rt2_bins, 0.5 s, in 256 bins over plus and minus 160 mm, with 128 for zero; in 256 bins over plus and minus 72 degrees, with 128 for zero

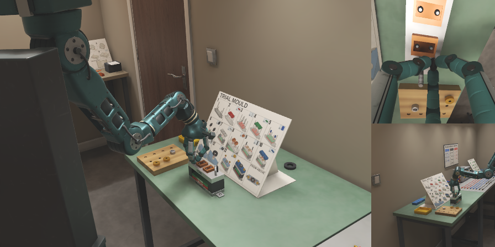R 490 -196 99, -8 4 -100, -43 90 7, 11, tips 0 -12 152, 11 6 153, -14 8 152. Base. Camera -632 -500 746, 88 26 -39, 25 -97 -7

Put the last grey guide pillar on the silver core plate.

0 128 128 130 128 128 128 226 128 126 128 128 128 128 129 127 127 128 128 128
